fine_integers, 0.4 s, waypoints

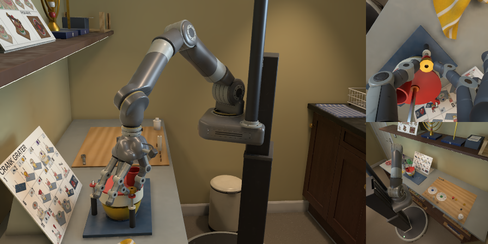R 271 614 161, 1 1 -100, 43 90 2, 24, tips 0 -26 176, 30 110 168, 0 22 178, -30 109 169. Base. Camera -135 1534 672, 24 -93 -28, -96 -26 3
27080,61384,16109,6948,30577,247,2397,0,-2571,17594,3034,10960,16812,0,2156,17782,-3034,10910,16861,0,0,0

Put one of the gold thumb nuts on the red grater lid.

26997,61368,15703,6961,30635,141,846,0,-1948,17468,3034,10019,17418,0,1262,17482,-3034,10012,17330,13,0,2
